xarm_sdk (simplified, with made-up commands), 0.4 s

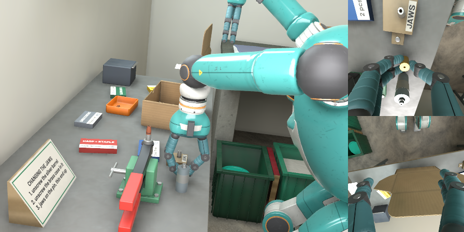R 364 -76 279, 0 0 -100, 0 100 0, 126, tips 0 -75 146, 12 74 147, -12 74 147. L 391 371 26, 0 1 -100, -98 -22 -1, 7, tips 0 13 145, 12 -12 146, -12 -11 146. Base. Camera 261 1222 480, 18 -92 -35, -97 -23 10
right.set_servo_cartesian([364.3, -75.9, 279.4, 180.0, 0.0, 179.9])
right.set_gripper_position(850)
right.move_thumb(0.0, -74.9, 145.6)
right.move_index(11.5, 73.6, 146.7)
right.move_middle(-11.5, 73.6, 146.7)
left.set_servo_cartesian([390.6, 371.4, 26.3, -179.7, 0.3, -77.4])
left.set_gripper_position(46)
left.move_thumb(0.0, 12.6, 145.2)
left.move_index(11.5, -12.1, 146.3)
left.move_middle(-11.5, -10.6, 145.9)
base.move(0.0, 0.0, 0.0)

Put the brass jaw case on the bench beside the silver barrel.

right.set_servo_cartesian([364.3, -75.8, 279.3, 180.0, 0.0, 179.9])
left.set_servo_cartesian([390.5, 371.3, 25.4, -179.6, 0.3, -76.9])
left.set_gripper_position(57)
left.move_thumb(0.0, 14.7, 145.2)
left.move_index(11.5, -13.3, 146.3)
left.move_middle(-11.5, -12.6, 145.9)
